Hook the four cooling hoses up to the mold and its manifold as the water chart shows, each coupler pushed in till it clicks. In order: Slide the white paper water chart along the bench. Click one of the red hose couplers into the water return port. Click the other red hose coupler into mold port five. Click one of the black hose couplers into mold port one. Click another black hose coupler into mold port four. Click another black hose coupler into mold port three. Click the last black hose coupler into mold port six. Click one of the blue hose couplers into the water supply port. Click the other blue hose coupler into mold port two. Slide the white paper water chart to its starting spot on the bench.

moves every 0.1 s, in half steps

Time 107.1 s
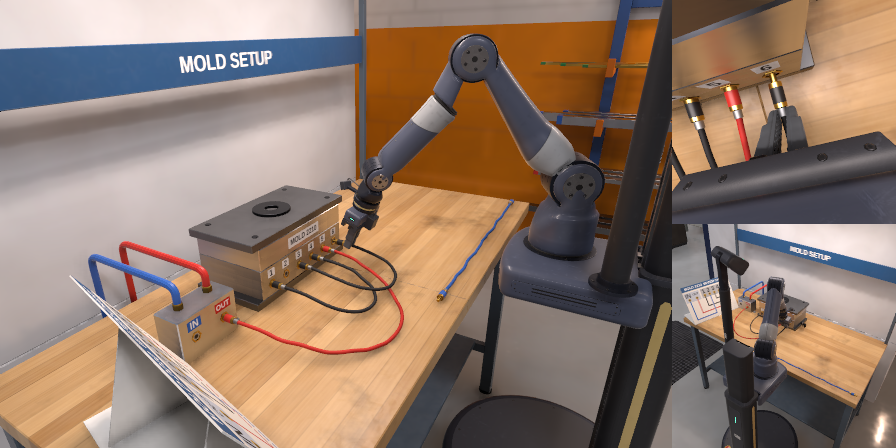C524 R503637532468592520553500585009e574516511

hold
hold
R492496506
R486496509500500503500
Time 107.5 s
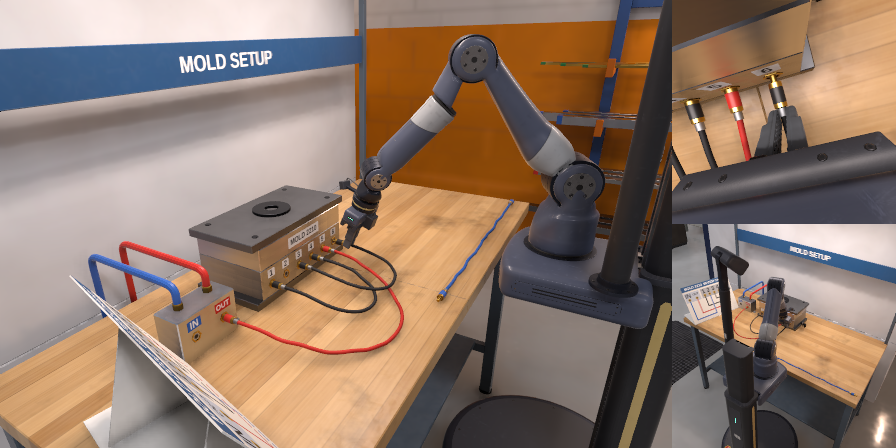C524 R502637532468593520553500585009e574517511

R482496511502500504500
R482494511503500505500
R478494513
R477494514502500507500
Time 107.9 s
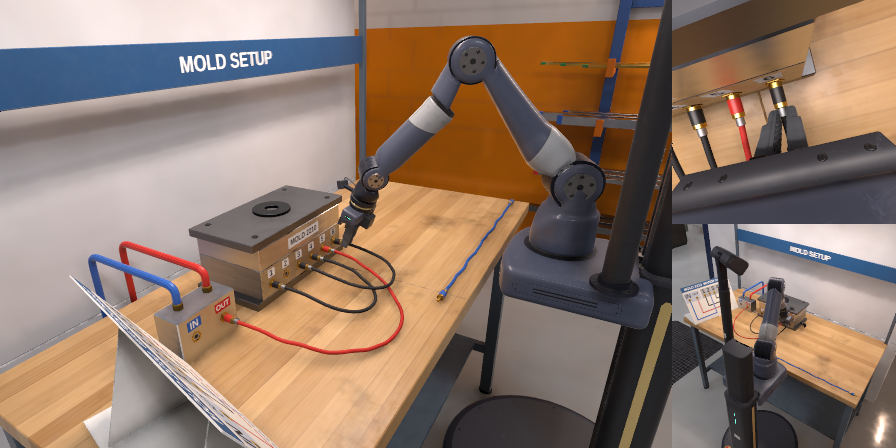C524 R501637533468592521553499585009e573518512

hold
R485494508
R490496505502500504500
R496496502500500503500
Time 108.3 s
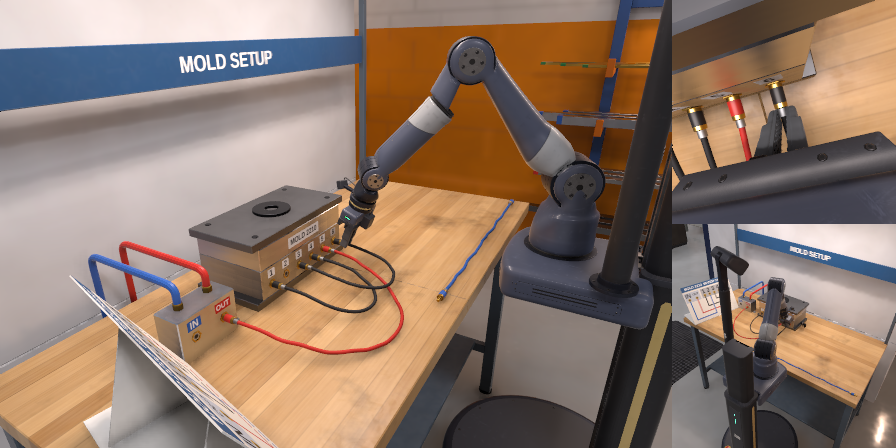C524 R501637533468592521553500585009e573518512

R501498498499498502500
R505498497
R505498497500500500500
hold
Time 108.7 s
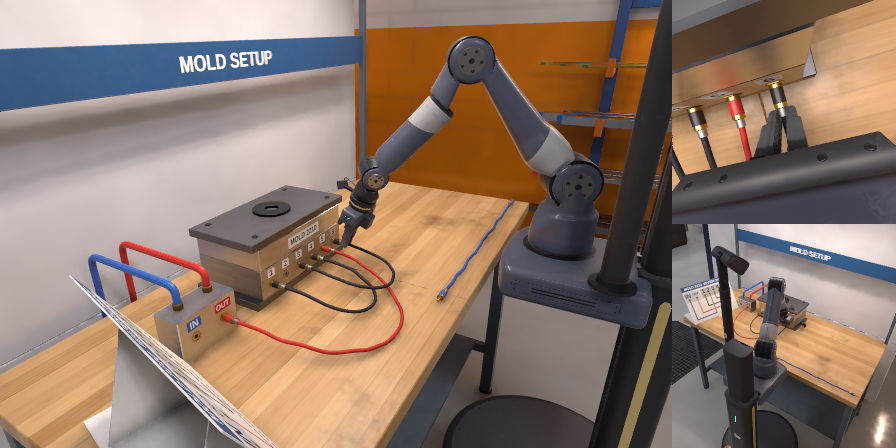C524 R501637533467592520553500585009e573517512

hold
R504498498
R503498500500500500525
hold
R501498498
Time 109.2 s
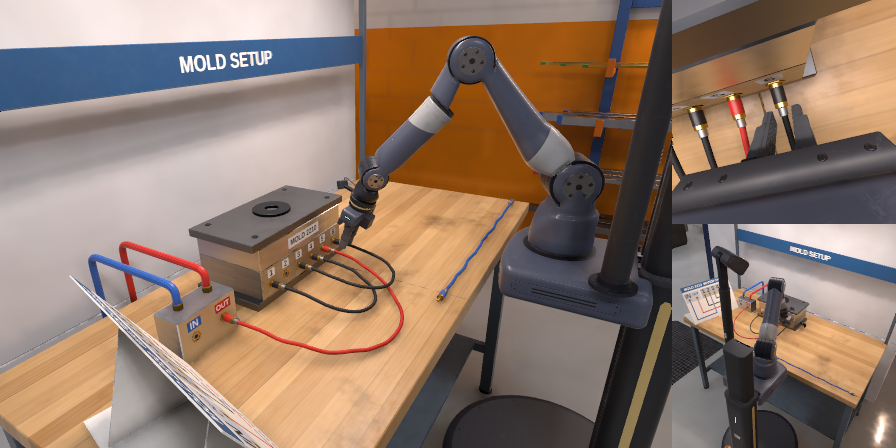C524 R501637533467592520553500585026e573517512

hold
hold
hold
R504496501
R507478498
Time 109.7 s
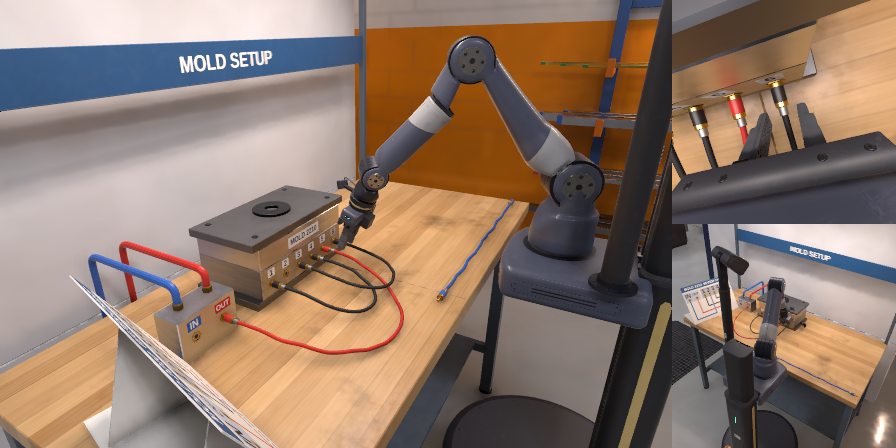C524 R501637533467592520553500585034e573517512

R513458498
R524442505499498502500
R538436520499498504500
R554444542
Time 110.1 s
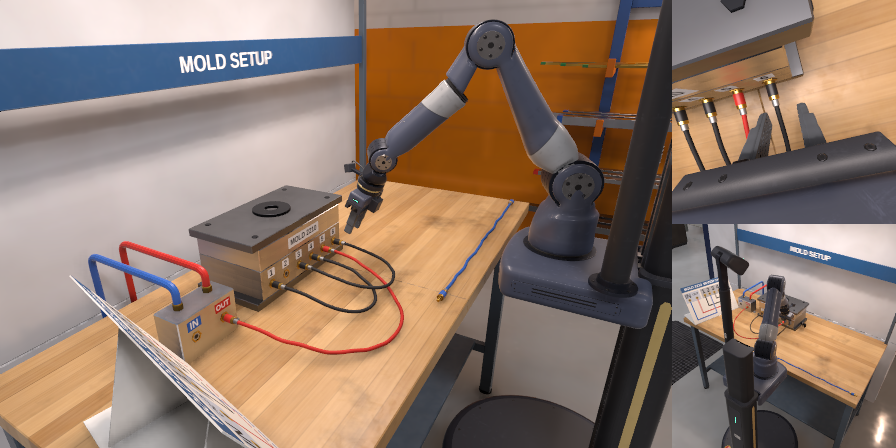C524 R507624535465592520552501585034e582510512

R562456560502502501500
R561462561
R553464555502500501500
R546468545
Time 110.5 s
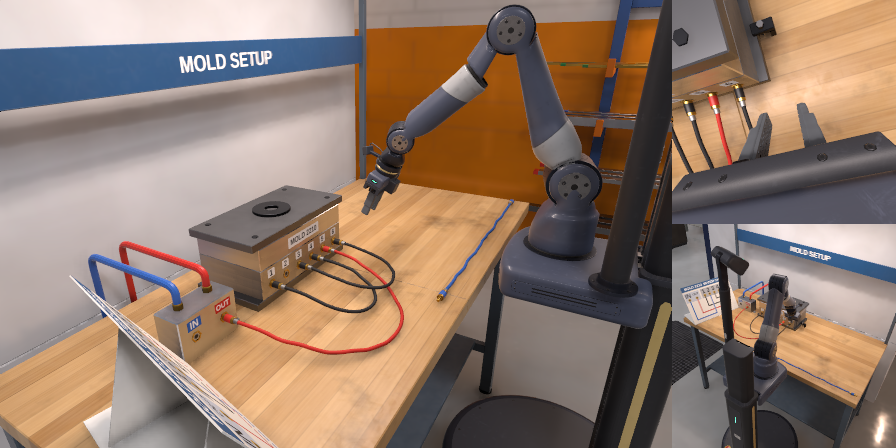C524 R519616548465591521552501585034e594503515

R538472536502500501500
R530478526
R521484521502500501500
R514492512
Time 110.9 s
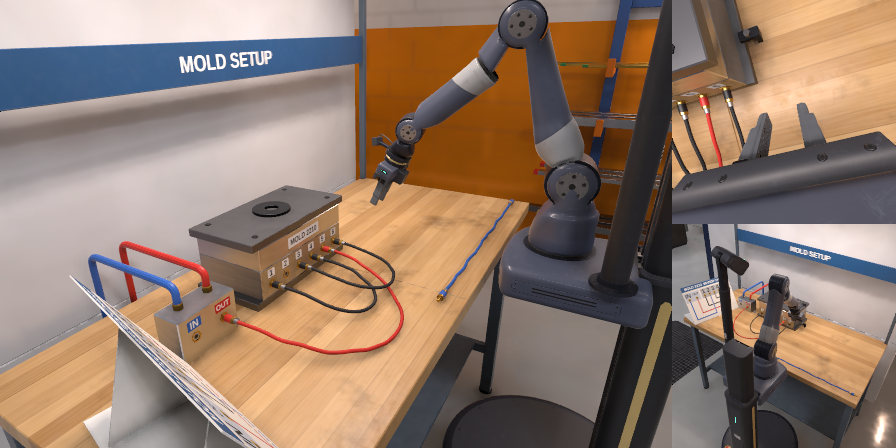C524 R524612553464591521552501585034e601500516

R506496505
hold
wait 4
R501500498
hold
